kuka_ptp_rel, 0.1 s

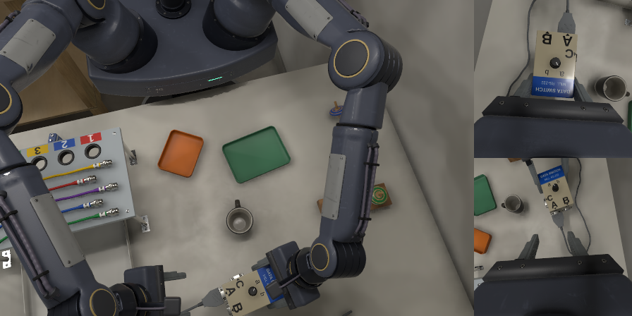R joints 9 62 28 49 -18 70 -75, 654 -106 172, 1 46 -89, 100 -8 -3, 58. L joints 7 72 24 48 -17 57 -73, 673 59 84, 8 -49 -87, -99 -16 0, 70. Torso joints 575. Base. Camera 663 -10 910, -32 9 -94, 23 97 1

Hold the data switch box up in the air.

R: PTP_REL {A1 -0.19, A2 0.83, A3 0.33, A4 -1.44, A5 -0.22, A6 1.14, A7 -2.30}
L: PTP_REL {A1 -0.96, A2 0.28, A3 0.44, A4 -2.03, A5 0.09, A6 2.69, A7 -1.09}
L: GRIP(59.8)
